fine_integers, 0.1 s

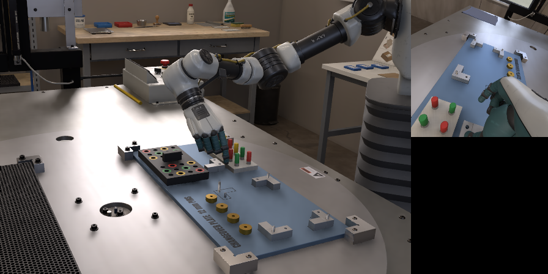R 443 -492 61, -20 25 -95, 78 63 0, 37, tips 16 11 125, 15 82 126, 6 44 74, -10 40 66, -21 39 59. Base. Camera 1616 -157 533, -90 -29 -33, -32 95 4
44298,-49208,6115,-12206,-25646,-2078,3682,1554,1121,12464,1520,8224,12579,633,4381,7413,-1024,4033,6582,-2110,3916,5948,0,0,0

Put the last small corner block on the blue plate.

41925,-51101,5114,-10863,-25964,-1951,3659,1549,1133,12465,1519,8220,12580,634,4382,7422,-1030,4022,6579,-2141,3919,5883,10,-12,0
